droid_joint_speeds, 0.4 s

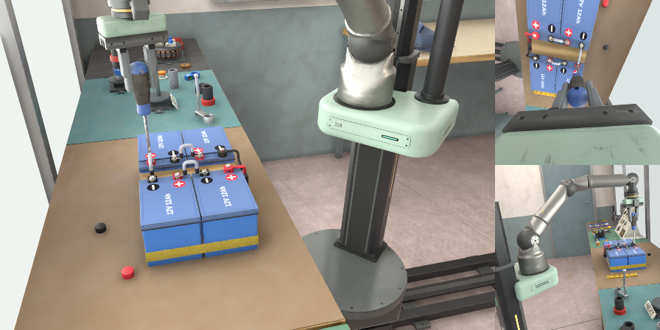R joints -9 50 -61 66 -138 -86 -110, 618 -223 1045, 0 0 -100, 91 -42 0, 31. Torso joints 485. Camera 1133 392 1312, -70 -51 -50, -58 81 -1

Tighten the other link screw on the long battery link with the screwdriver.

[-0.09, 0.19, -0.37, -0.02, 0.32, -0.17, 2.08, 0.99, 0.001]
